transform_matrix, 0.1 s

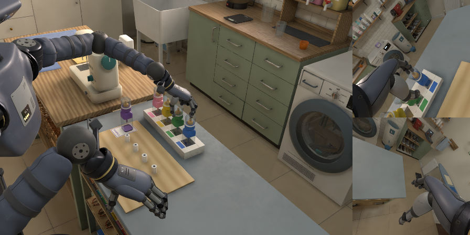R 470 -386 379, 0 0 -100, 100 0 0, 96, tips 15 -12 123, 21 106 124, 4 106 125, -13 107 122, -28 104 102. L 636 255 196, 5 -1 -100, -100 2 -5, 57, tips 15 -12 124, 24 -83 126, 7 -83 125, -10 -41 66, -21 -39 59. Base. Camera 507 -902 987, 7 82 -57, 100 -6 4
right matrix: 0.000 1.000 0.004 0.470 1.000 0.000 0.001 -0.386 0.001 0.004 -1.000 0.379; gripper: 0.096; thumb: 0.015 -0.012 0.123; index: 0.021 0.106 0.124; middle: 0.004 0.106 0.125; ring: -0.013 0.107 0.122; little: -0.028 0.104 0.102
left matrix: -0.019 -0.999 0.047 0.636 -1.000 0.019 -0.006 0.255 0.005 -0.047 -0.999 0.196; gripper: 0.057; thumb: 0.015 -0.012 0.124; index: 0.024 -0.083 0.126; middle: 0.007 -0.083 0.125; ring: -0.010 -0.041 0.066; little: -0.021 -0.039 0.059
base: 0.000 0.000 0.000

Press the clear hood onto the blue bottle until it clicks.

right matrix: 0.000 1.000 0.000 0.474 1.000 0.000 0.000 -0.385 0.000 0.000 -1.000 0.378
left matrix: -0.020 -1.000 0.000 0.633 -1.000 0.020 -0.002 0.255 0.002 0.000 -1.000 0.208; gripper: 0.061; index: 0.024 -0.086 0.126; middle: 0.007 -0.088 0.128; ring: -0.010 -0.041 0.065
